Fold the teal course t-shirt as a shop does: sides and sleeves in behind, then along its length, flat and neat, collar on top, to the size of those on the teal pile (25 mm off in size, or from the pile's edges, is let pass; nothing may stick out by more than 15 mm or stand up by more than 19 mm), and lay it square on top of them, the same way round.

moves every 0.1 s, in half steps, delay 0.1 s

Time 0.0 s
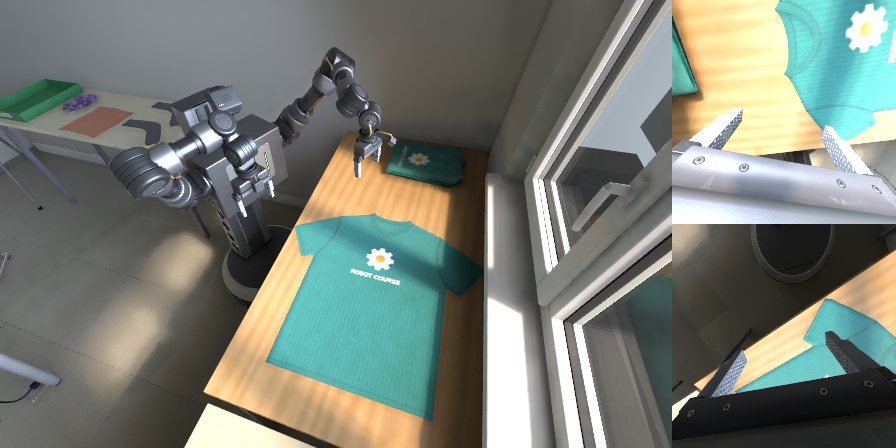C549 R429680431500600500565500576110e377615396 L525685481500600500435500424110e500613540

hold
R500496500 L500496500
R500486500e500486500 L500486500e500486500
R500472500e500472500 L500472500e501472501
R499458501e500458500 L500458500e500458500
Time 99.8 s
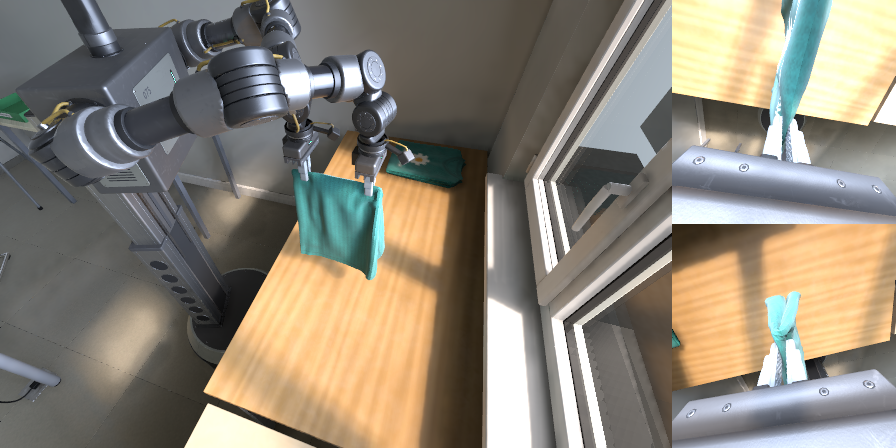C549 R518636395500600501462500407008e465552364 L475636412500600500463500407007e461556470

R505498489501510499500 L513500504503512497500
R507500487504514499500 L517498505504514499500
R508500483504516499500 L520498505504516499500
R508498480506518497500 L523498505504518499500
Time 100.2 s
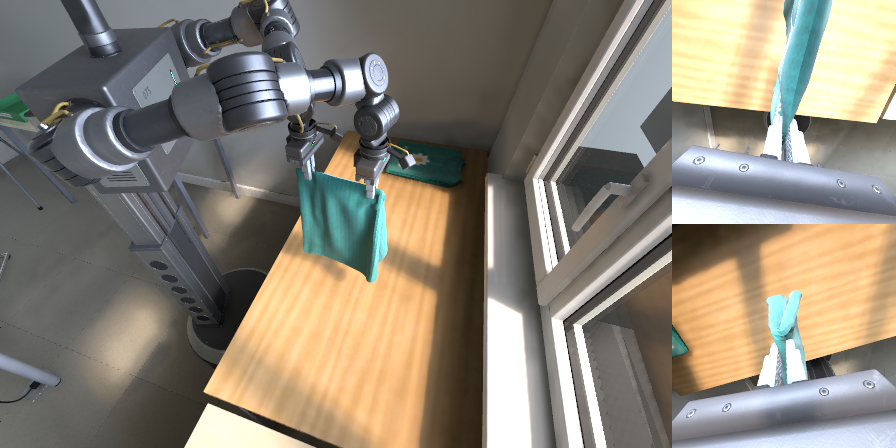C549 R519636393501600503455503411008e465553362 L478636413501600503455503411007e461555469

R511498480506520497500 L526500505506520497500
R511500477507522496500 L530500507506522494500
R512500476506524494500 L534500508507526493500
R511498474507526493500 L536500509508528494500
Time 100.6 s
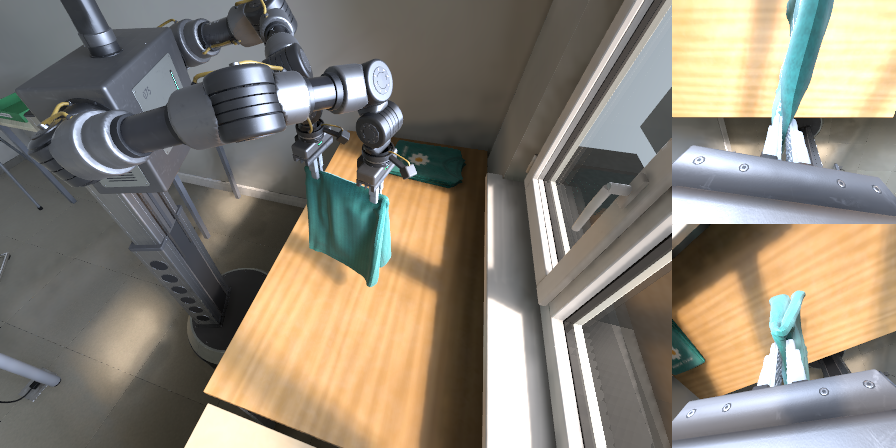C549 R521636388504600506443507418008e465555356 L484636414504600506443507418007e460554466

R511498474508528491500 L538498506510528493500
R511500474510528493500 L541498506508526491500
R511500474508528491500 L541498504507526490500
R510500476508526491500 L543500505507526490500
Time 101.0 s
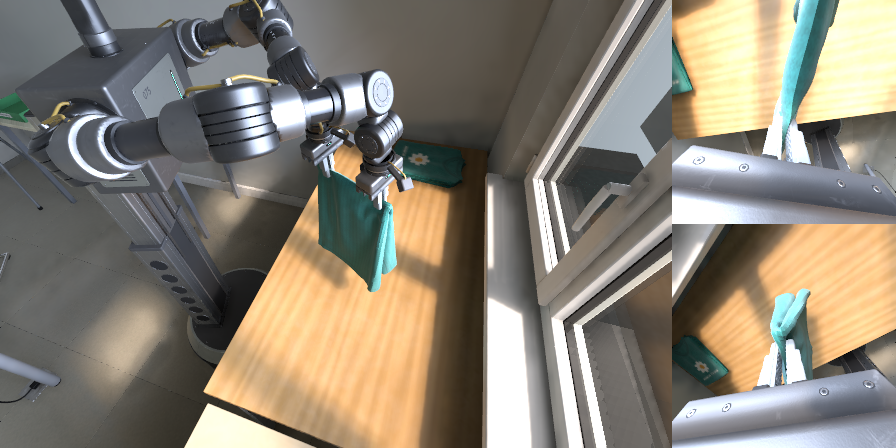C549 R524636383511599511429515432008e463556347 L492636416511599511429515431007e457553462

R510498479508526489500 L543500505508528489500
R508498480508526489500 L541500504508528489500
R508498480508526489500 L541498501508526489500
R508500480508524489500 L542498499507524487500
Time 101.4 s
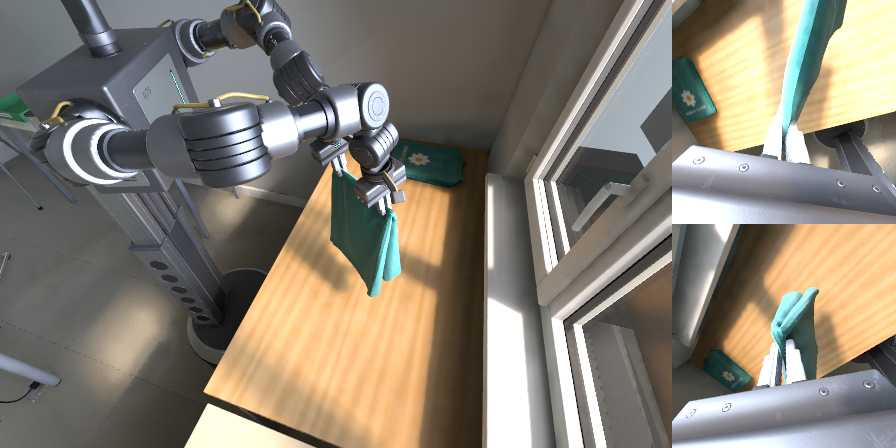C549 R526636378521597513419524447008e461558337 L501637417520597513418524447007e456554458

R510500481507524487500 L544498501508524486500
R510500481507524487500 L544498501505524486500
R510498484505524486500 L544500498505524486500
R508498486505524486500 L544500498505524486500
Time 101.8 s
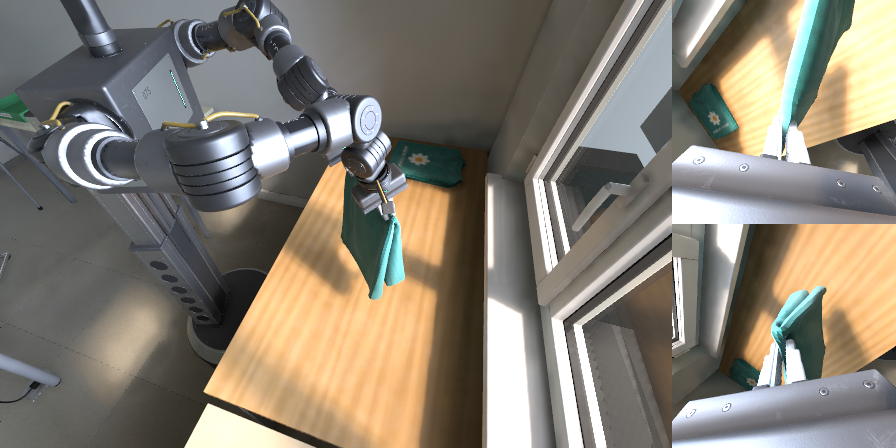C549 R528636374531594514413534463008e458561329 L510636416531594513413534463007e455554456

R508498486505522486500e488506475 L541500495505524483500
R508500486504522484500e488504478 L542498496505524483500e506508508
R508500486503522483500 L541498495504524482500e511512511
R508500489504522482500 L544498495503522483500e513516515
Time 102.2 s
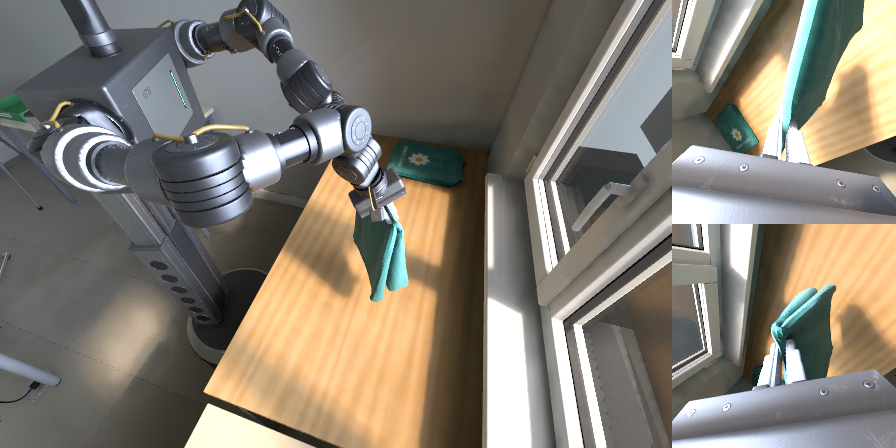C549 R530636371543590511413544479008e456562324 L519636415543590511413544479007e455556456

R508498489504522482500 L542500494501522482500e514514517
R508498489503522480500 L544500495503522480500e516518521
R508498489503522480500 L541500492501522479500e519520524
R508500489501522479500 L542498491501522479500e517522525
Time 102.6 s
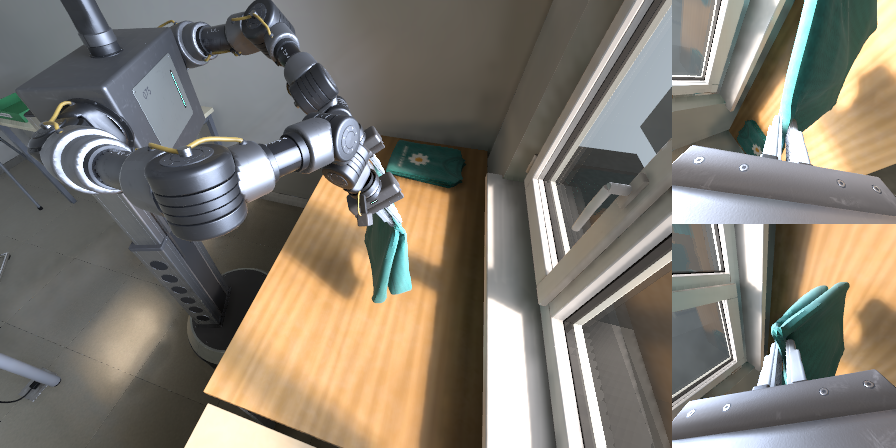C549 R532636369556583505418556493008e454564321 L528637414555583505417556493007e458559459

R508500491500520477500 L541498492500520477500e519522529
R508500494498520479500 L541498492500520477500e517520531
R510498493498520479500 L542498491498520476500e516518529
R511498494497520477500 L541500489498520476500e513518529
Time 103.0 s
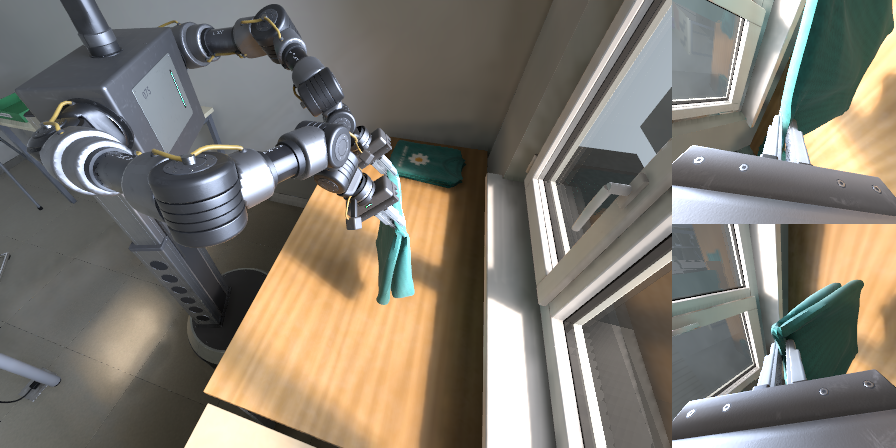C549 R534636367568574496427568505008e454567320 L536636412567574496426568505007e461563465

R510500493497518475500 L539500491495520476500e519524535
R508500494495518476500 L538498489495518476500
R508500494495516479500 L535498490494518477500
R510498496497516480500 L531500488495516479500e512526528
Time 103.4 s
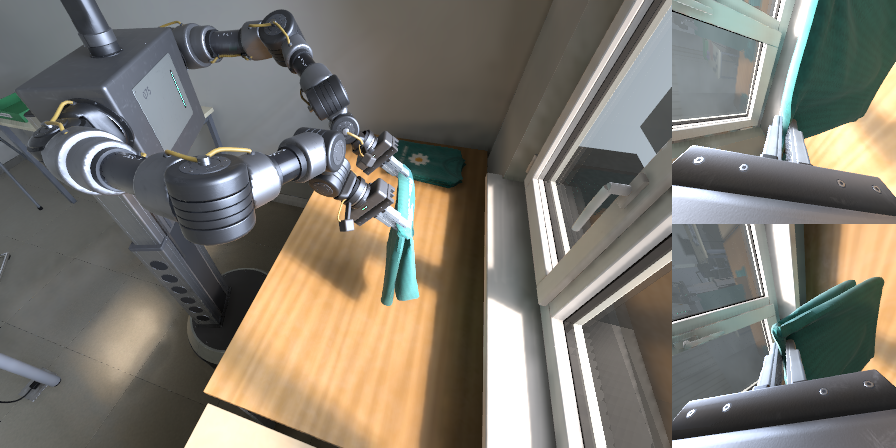C549 R536636365578561485440579512008e456569323 L545636410577562485440579512007e464568471

R508500494495514482500 L530500492495514482500e512528528
R506500497494512483500 L525500491495512482500e507524521
R506498497496510485500 L523498494496510485500
R506498497496508487500 L515500493496510487500
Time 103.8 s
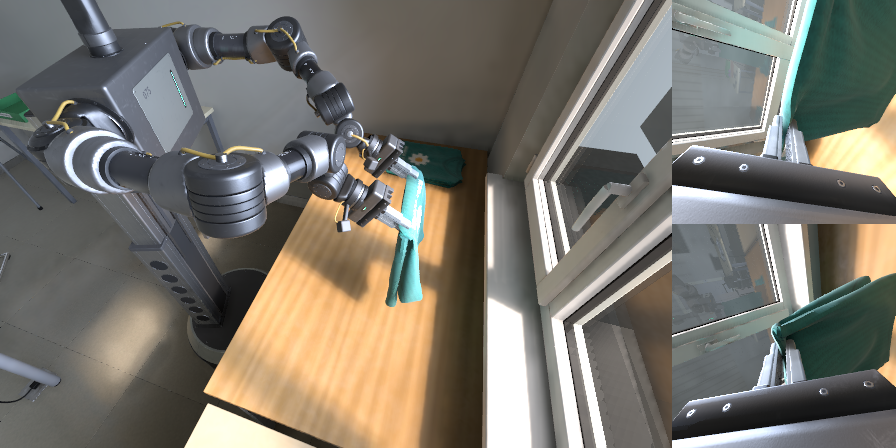C549 R537636364583551476451586514008e459572327 L550637408583551476451586515007e466573475

R506498497496508490500 L515498496497508489500
R501500499497506492500 L511498497497506492500e506518514
R501498501498504493500 L508498497498504493500e506520511
R501498499 L506498500497502494500e503514511
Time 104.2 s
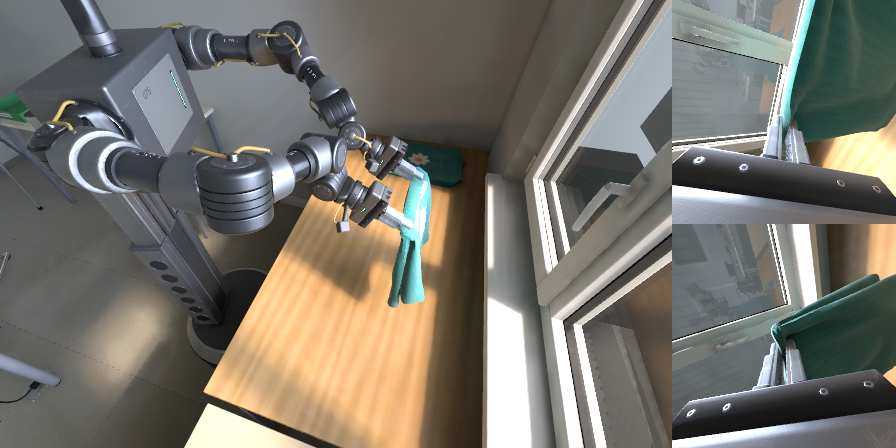C549 R538636364585545471458589515008e461574331 L553636407584545471457589515007e467575477

R501498499499502499500 Le501506504
hold
hold
hold
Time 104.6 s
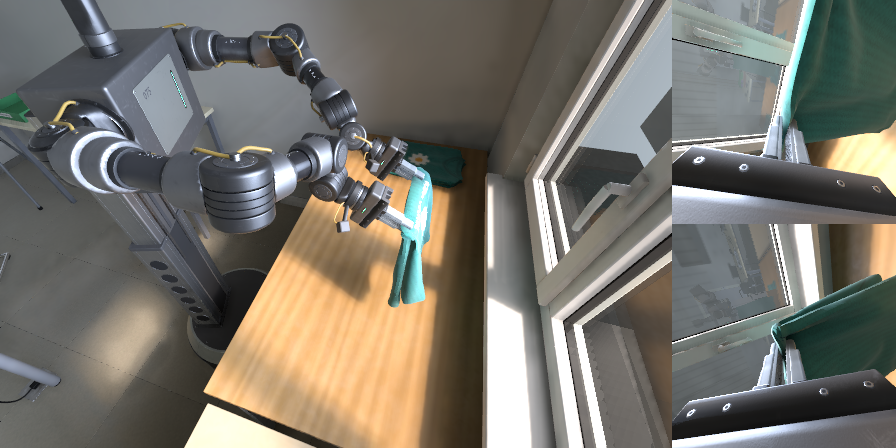C549 R539636364585544470459590515008e461575332 L554636407585543470459590514007e467577479

R499500501
hold
hold
hold
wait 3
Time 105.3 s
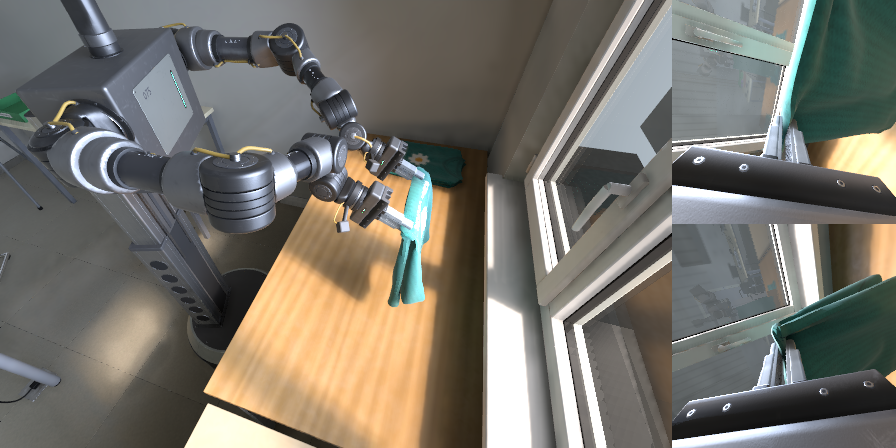C549 R539636364585544470459590515008e462575332 L554636407585543470459590514007e467577479

Le503508506
L499500499e506532520
Le509554534
Le505566535
Le500568531
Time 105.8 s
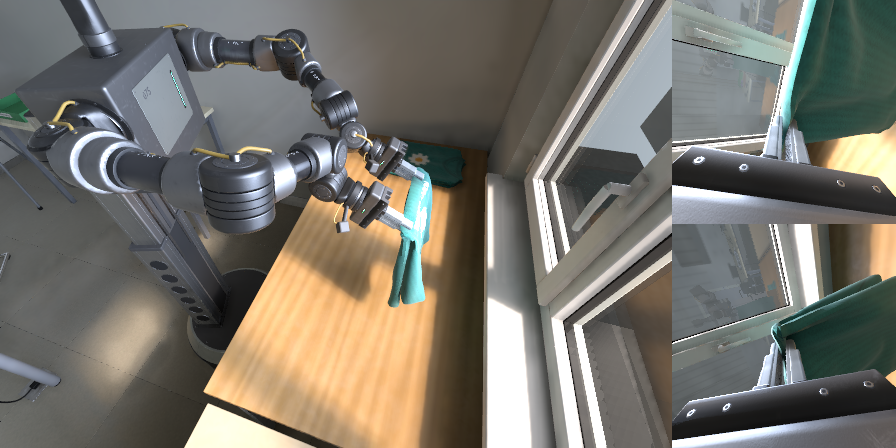C549 R539637364585544470459590515008e461575332 L554637406585544470459590515007e468583482

Le498566525
Le493570521
Le489572514
L500498500e485572510
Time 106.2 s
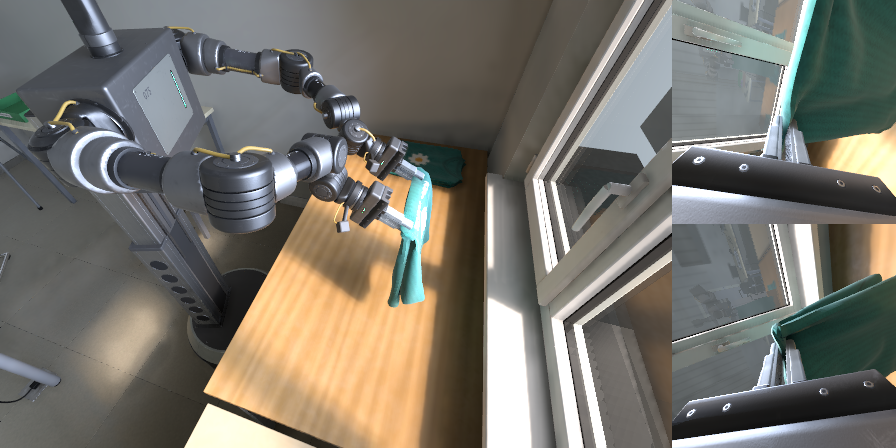C549 R539637364585544470459590515008e461575332 L554637407585544470459590515007e468597487

Le482572502
Le479568496
Le476566490
Le473564485
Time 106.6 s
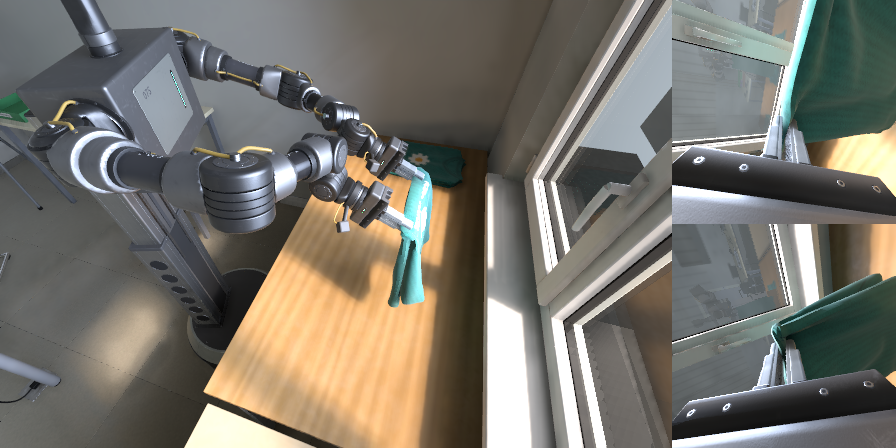C549 R539637364585544470459590515008e461575332 L554636407585544470459590514007e464611487

Le470560476
Le468554472
Le466552467
Le465548461
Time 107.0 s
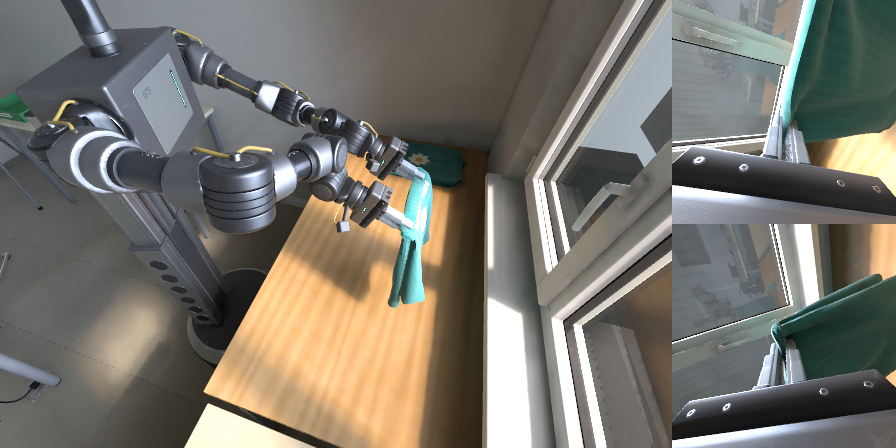C549 R539636364585544470459590515008e462575332 L554636407585544470458590514007e458623483

Le464540457
Le464532454
Le474522466
hold
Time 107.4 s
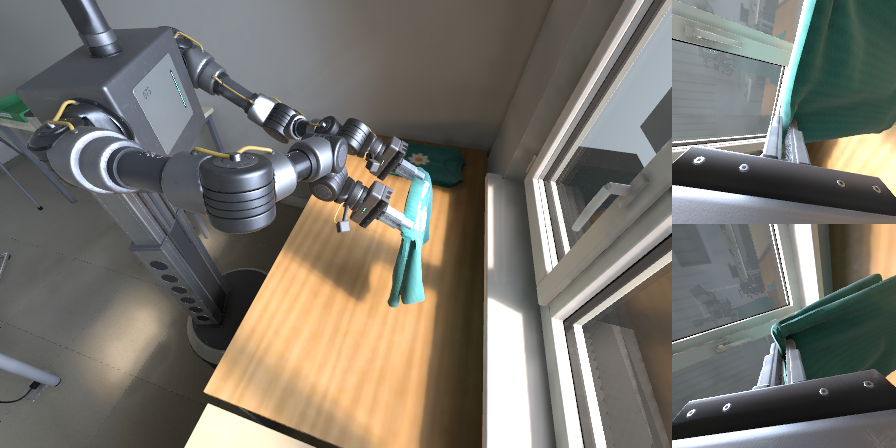C549 R539636364585544470459590515008e462575332 L554636407585544470459590514007e451631474

hold
hold
L500498503
hold
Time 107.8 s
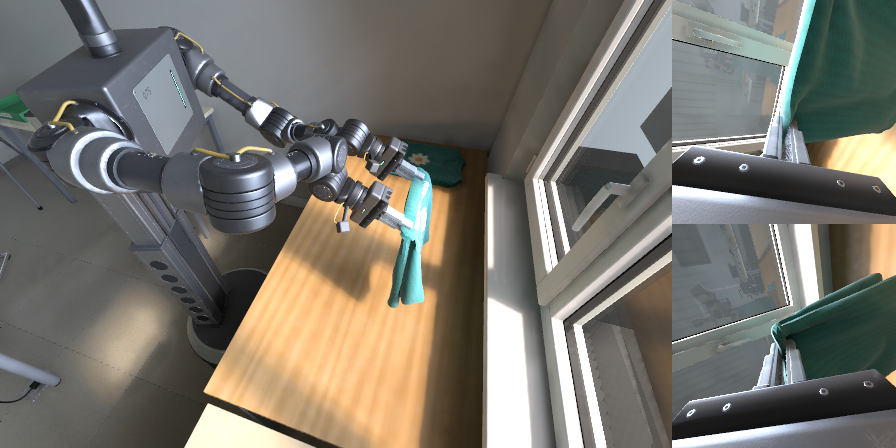C549 R539637364585544470459590515008e461575332 L554637407585544470459590514007e450632472

hold
Re494528486
Re488562472
R500500500e484584468
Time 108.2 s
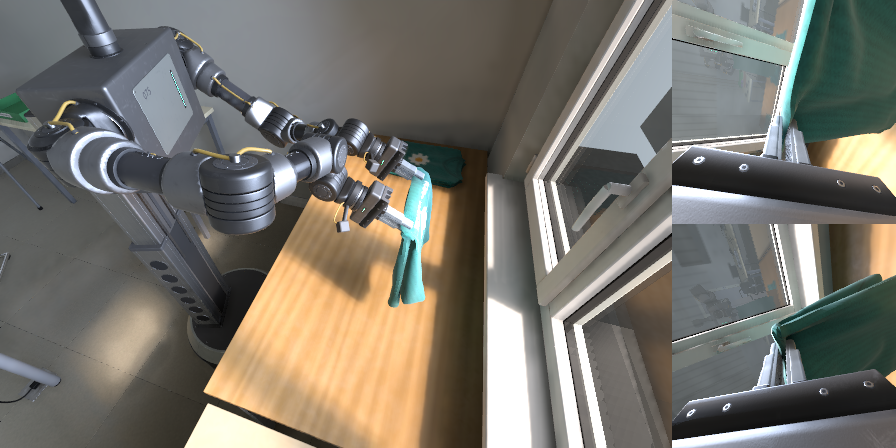C549 R539636364585544470459590514008e461577331 L554636407585543470459590514007e450632472

R500500500e483586472
Re480584478
Re478580482
Re477576486
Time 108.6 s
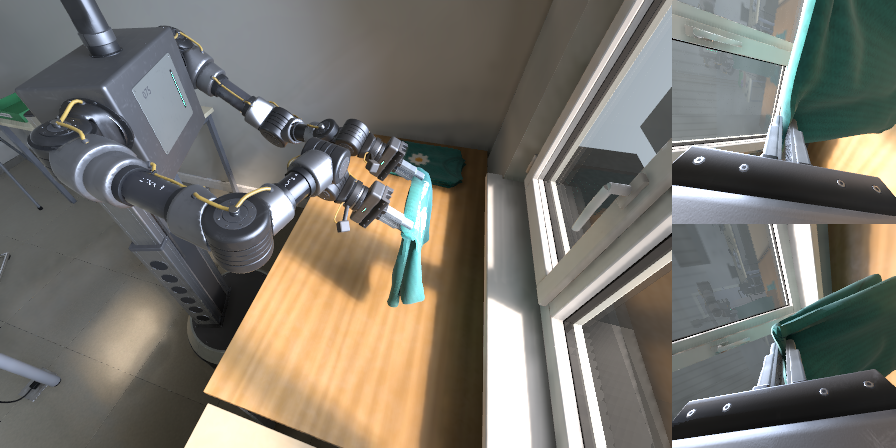C549 R539637364584544470458590515008e458594326 L554637407585544470459590514007e450632472

Re477570489
Re476564490
Re473560491
Re473552491
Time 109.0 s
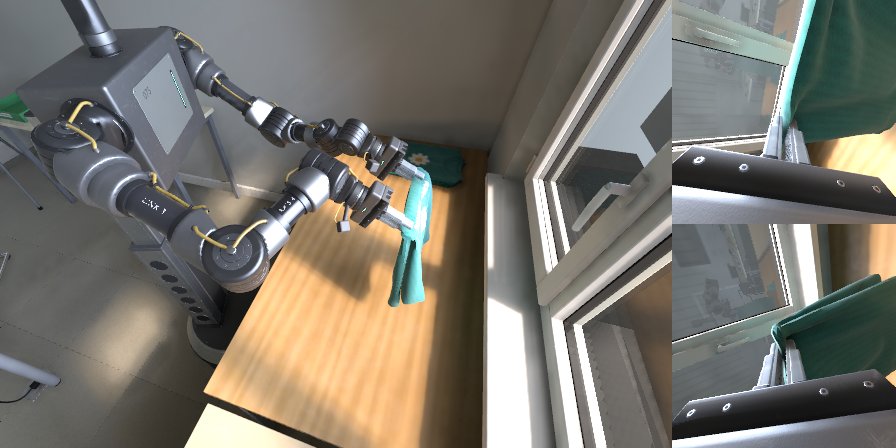C549 R539637364584544470458590515008e453609324 L554636407585543470459590514007e450632472

Re476544490
Re477536489
Re479530490
Re480526492
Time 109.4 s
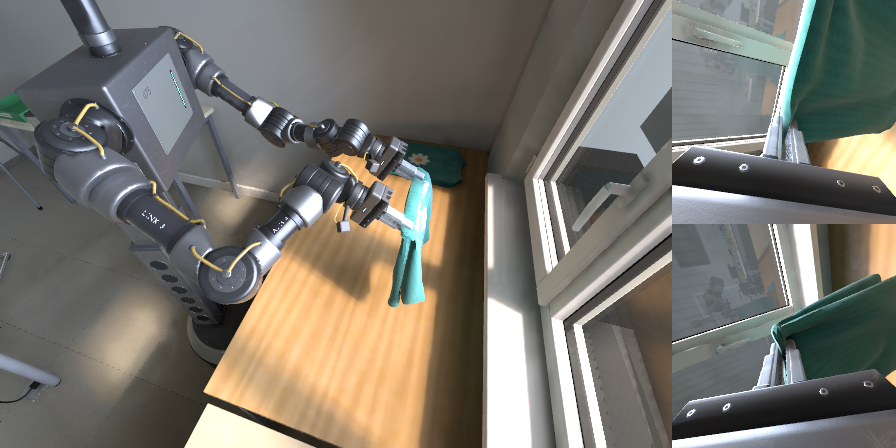C549 R539637364584544469458590515008e448619323 L554636407585543470459590514007e450632472

Re484522493
Re486518495
Re489516497
Re490514499
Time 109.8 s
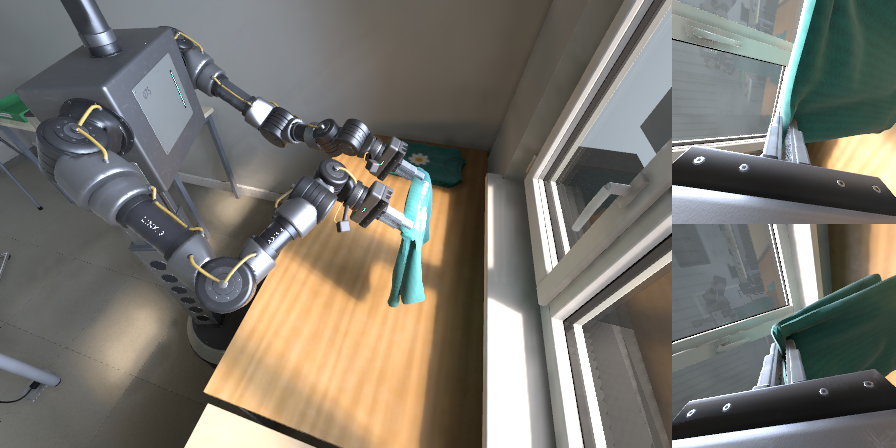C549 R539637364584544470458590515008e444625322 L554636407585543470459590514007e450632472

hold
Re494510503
R499496499500500497500
hold
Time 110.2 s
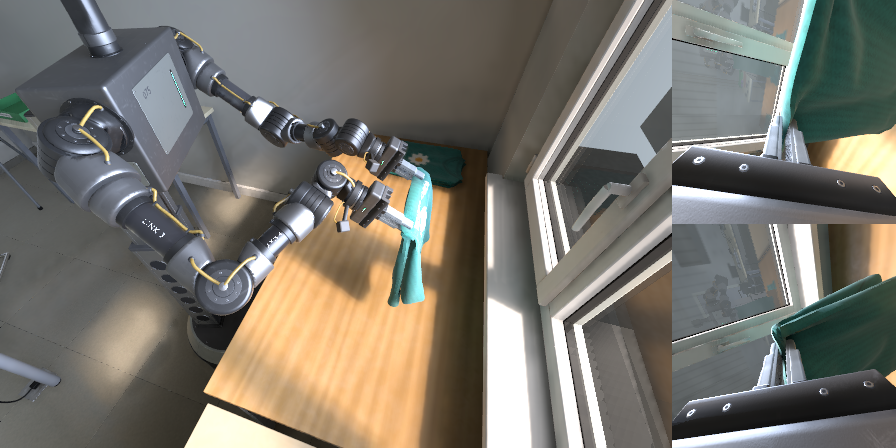C549 R539636364585544470459590515008e443628323 L554636407585543470459590514007e450632472

R500496500
hold
hold
hold
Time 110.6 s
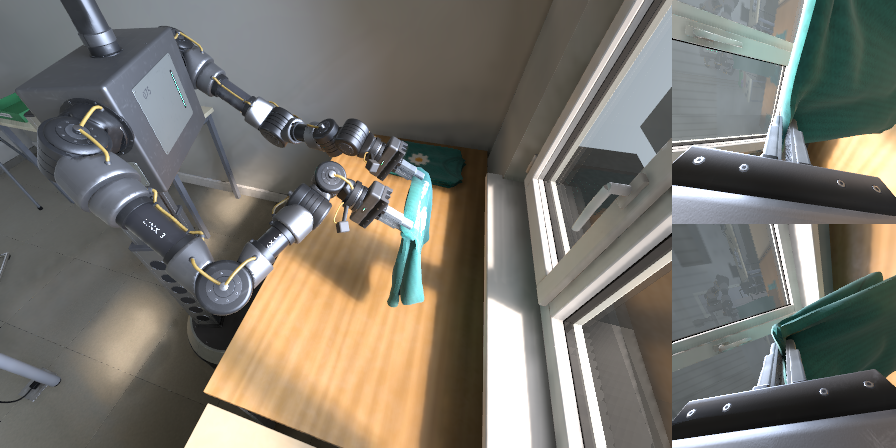C549 R539636364585543470459590515008e442628323 L554636407585543470459590514007e450632472

hold
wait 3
R494500503 L494500503
R489500506500498500500 L486500506
R480500509 L476500510
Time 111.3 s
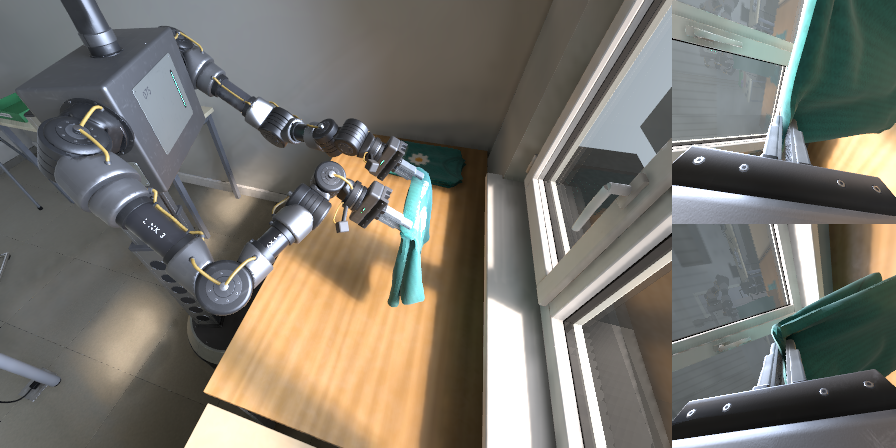C549 R538637364585543470459590515008e442628323 L553637407585543470459590514007e450633473

R471502513500498500500 L468500516501498499500
R462502519500496500500 L458502520501496499500
R455502523500496500500 L449502523499494499500
R448502525500496500500 L441504526
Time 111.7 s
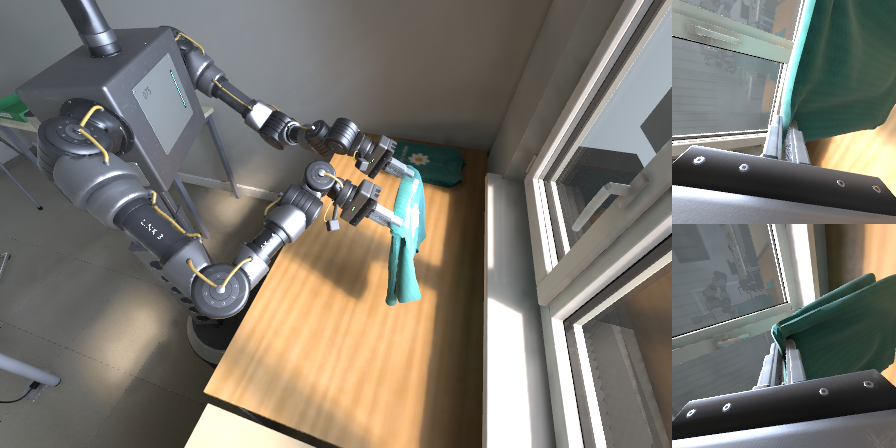C549 R532637367586543472459590514008e441628321 L546637411586543472459590514007e448638477

R444502526499496499500 L437504531499494499500
R442504528499494499500 L435504532
R444504529500494500500 L434504531501494499500e491522547
R444504529500494500500 L434504531501494499500e499510550
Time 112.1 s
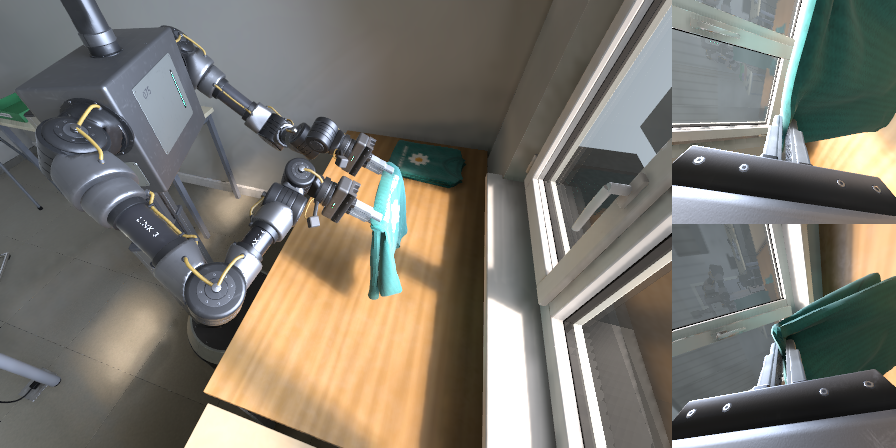C549 R521638372587542475459591512008e441623316 L533638417587543475459590512007e444645486

R444504529500494500500 L435504529499494499500e511496555
R448502525 L441504529499494499500
R451504525500496500500 L445504525
R459504522 L454502522500496500500
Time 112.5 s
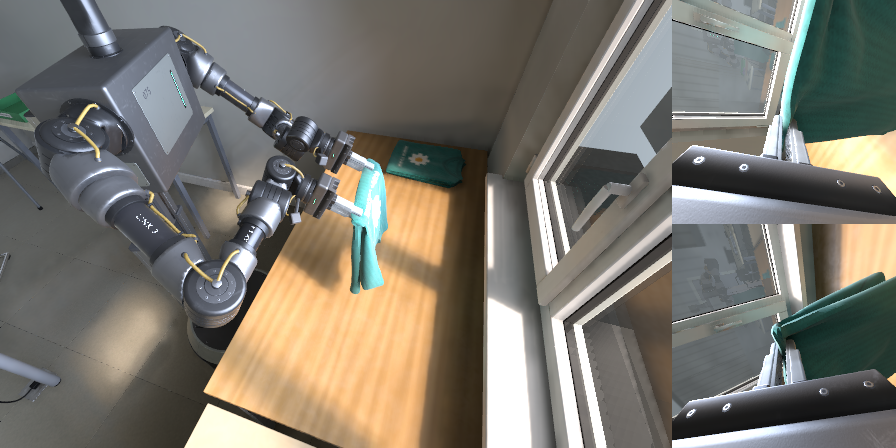C549 R509639378588542478459591510008e442620315 L520639422588542478459591510007e445645497

R466504518500496500500 L464502518500496500500
R478502512 L475502515
R486500506 L485502510
R493500504 L493498504500498500500
